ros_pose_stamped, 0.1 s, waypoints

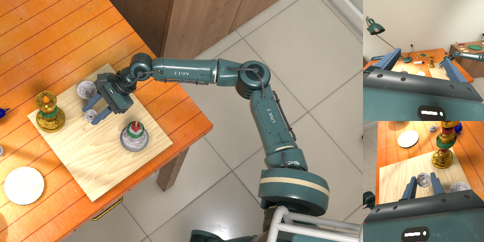R 593 -368 81, 53 55 -65, 72 -69 0, 35. L 435 83 493, 67 -74 -7, -73 -62 -29, 110. Base. Camera 410 213 1687, -4 -36 -93, -97 -19 12
right_pose: {position: {x: 0.5927, y: -0.3683, z: 0.0810}, orientation: {x: -0.835, y: -0.356, z: -0.386, w: 0.166}}
right_gripper: {position: 0.0355}
left_pose: {position: {x: 0.4354, y: 0.0832, z: 0.4933}, orientation: {x: 0.616, y: -0.394, z: 0.657, w: 0.183}}
left_gripper: {position: 0.1100}
base: {forward: 0.0000, left: 0.0000, turn_left: 0.000}

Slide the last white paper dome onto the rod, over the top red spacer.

right_pose: {position: {x: 0.5812, y: -0.3763, z: 0.1215}, orientation: {x: -0.870, y: -0.260, z: -0.401, w: 0.124}}
right_gripper: {position: 0.0327}
left_pose: {position: {x: 0.4353, y: 0.0833, z: 0.4935}, orientation: {x: 0.616, y: -0.394, z: 0.657, w: 0.183}}
base: {forward: -0.0001, left: 0.0001, turn_left: 0.000}
